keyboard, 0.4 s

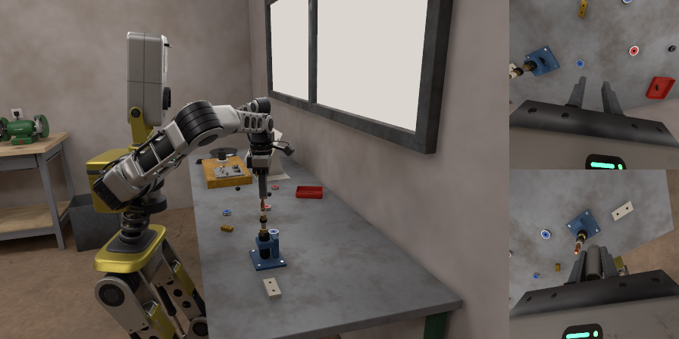R 8 390 1007, 0 100 -1, -11 -1 -99, 24. L 16 376 1294, 1 100 0, 37 0 93, 30. Base. Camera 662, -1 30 95, 100 5 0

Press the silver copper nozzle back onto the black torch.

R> a3 f3 w40 x24 L> r1 w11 q2
